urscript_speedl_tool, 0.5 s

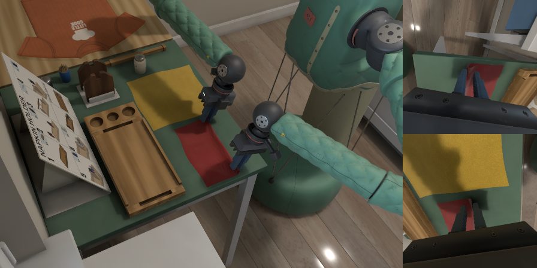R 87 1105 972, -30 94 -15, 84 34 41, 16. L 181 1103 783, -31 94 -15, -84 -34 -41, 16. Base. Camera 1129, 5 77 63, 100 -6 0

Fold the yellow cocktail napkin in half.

speedl(in_tool([0.023, 0.021, -0.068, -0.06, 0.00, 0.00]), a=5) # right
rq_move(218) # right
speedl(in_tool([-0.023, -0.019, -0.067, 0.06, 0.00, 0.00]), a=5) # left
rq_move(218) # left
set_base([0.000, 0.000, -0.002])
